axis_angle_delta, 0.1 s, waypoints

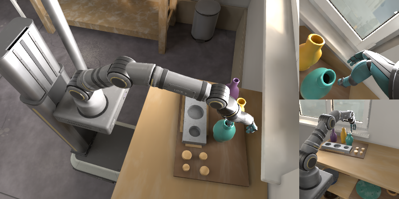R 698 -8 182, 7 0 -100, 100 -1 7, 54, tips 13 6 105, 18 73 106, 3 72 105. Base. Camera 498 -413 925, -18 50 -85, 96 28 -4

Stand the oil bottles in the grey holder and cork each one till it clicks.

position: -3.0 2.3 -0.3; rotation: -0.03 0.86 0.51 4.5; gripper: 5.4; thumb: 0.0 0.0 0.0; index: 0.0 0.1 0.0; middle: 0.0 0.0 0.0
base: 0.0 0.0 0.0
